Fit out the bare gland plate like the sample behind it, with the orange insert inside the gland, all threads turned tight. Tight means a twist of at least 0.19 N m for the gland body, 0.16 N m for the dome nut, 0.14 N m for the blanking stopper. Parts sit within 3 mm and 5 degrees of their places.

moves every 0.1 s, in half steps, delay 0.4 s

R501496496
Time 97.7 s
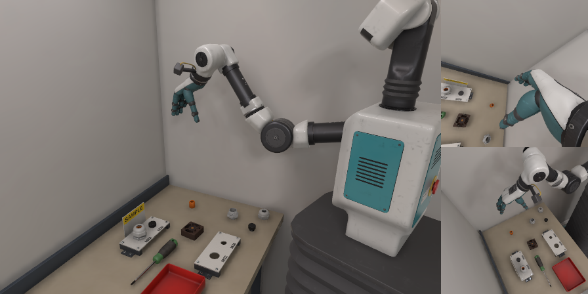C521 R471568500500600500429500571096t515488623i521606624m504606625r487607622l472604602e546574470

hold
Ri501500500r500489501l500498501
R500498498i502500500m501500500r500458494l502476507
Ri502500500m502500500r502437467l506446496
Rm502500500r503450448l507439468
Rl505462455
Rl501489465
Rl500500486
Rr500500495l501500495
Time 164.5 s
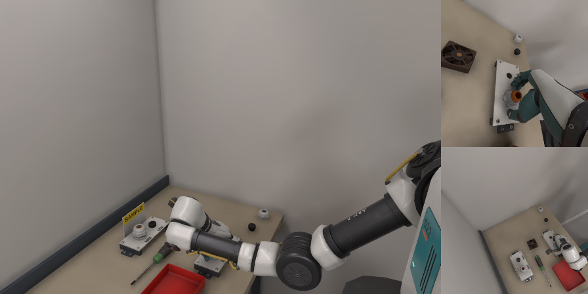C521 R497660442500600500574500567060t511509624i525585625m506584625r490540561l479539555e547619384

R517444528502418500500t500503500i500495500m500496500
R520448533502416500500t500505500i500497500m500497499
R522454537500416500500t500501500i500497500m500498500
R523462543500418500500t501508499i499496500m500495499r500500499l500500499
R526472546500418500500t500499500i500499500m500499500r500499500l501500500
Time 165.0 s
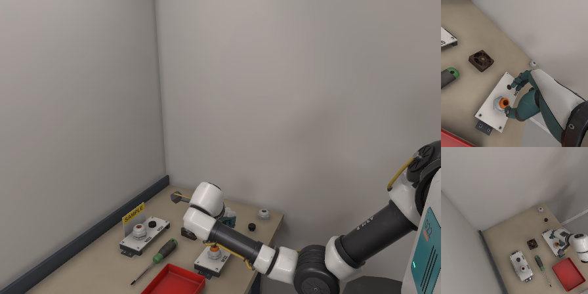C521 R499646447500600500520500598047t515516624i524578625m506578626r490541566l479539560e559627384

R529484552500416500500m500501500
R531492554500416500500
R532496555500416500500
R531496554500418500500
R529496554498422502500
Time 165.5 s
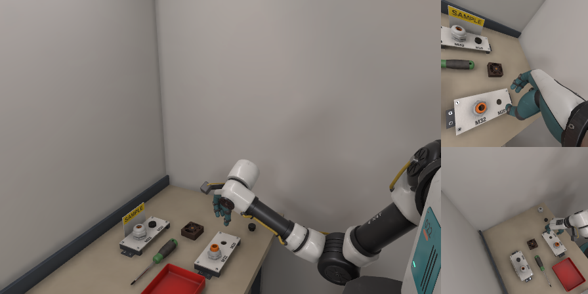C521 R505639458500600500450500586040t515520624i524575625m506575625r491540566l479539559e580628404

R527496550498428502500
R521496543498442502500
R515496530500458502500
R509496517500478500500
R505498505500490500500
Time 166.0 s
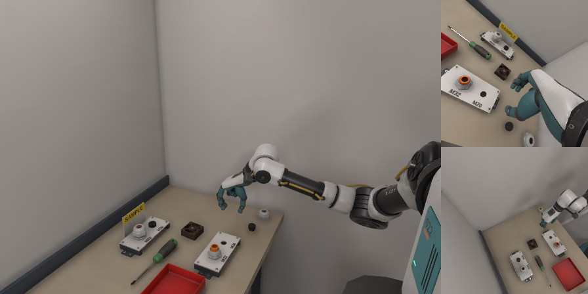C521 R512639472500600500406500533042t515518624i524575625m506576625r491540566l479539560e606607431

hold
hold
hold
R500496498
B500500499
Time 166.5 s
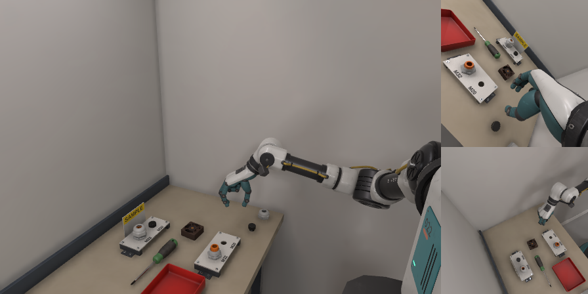C521 R514639477500600500401500513042t515518624i524575625m506576625r491540566l479539560e607601436

B502499489
B504498472
B506498457
B507498455
B506498464
B503499482
hold
